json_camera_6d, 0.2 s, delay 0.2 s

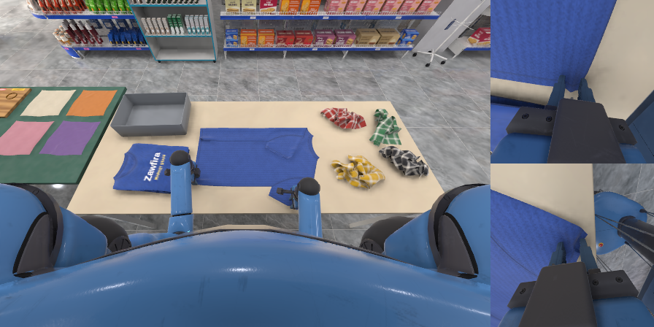R 233 193 799, 0 47 88, 0 88 -47, 30. L -262 86 856, -1 46 89, 0 89 -46, 28. Base. Head 0 62. Camera 811, 0 -47 -88
{"right": {"position": [0.233, 0.193, 0.799], "rotation": [1.000, 0.001, -0.001, -0.002, 0.882, -0.471], "gripper": 0.030}, "left": {"position": [-0.262, 0.086, 0.856], "rotation": [1.000, 0.000, 0.007, 0.003, 0.887, -0.463], "gripper": 0.028}, "base": [0.000, 0.000, 0.000], "head": [0.002, 1.083]}

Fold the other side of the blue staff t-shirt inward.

{"right": {"position": [0.233, 0.191, 0.804], "rotation": [1.000, 0.002, 0.000, -0.002, 0.882, -0.471], "gripper": 0.024}, "left": {"position": [-0.262, 0.084, 0.858], "rotation": [1.000, 0.000, 0.006, 0.003, 0.885, -0.466], "gripper": 0.024}, "base": [0.000, 0.000, 0.000], "head": [0.002, 1.083]}
